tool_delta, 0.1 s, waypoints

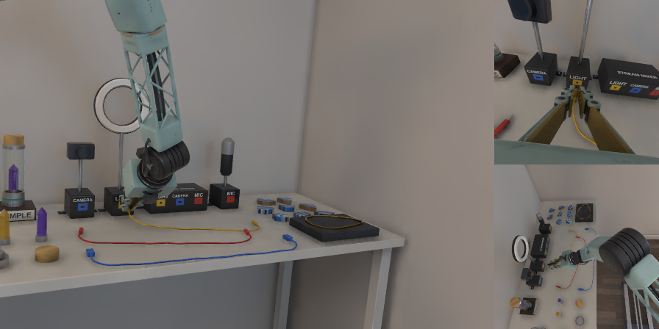R -316 391 1444, -40 56 73, 87 0 49, 10. Base. Camera 447, 1 17 99, 100 -8 0

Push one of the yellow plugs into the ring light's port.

R507501511500500500490
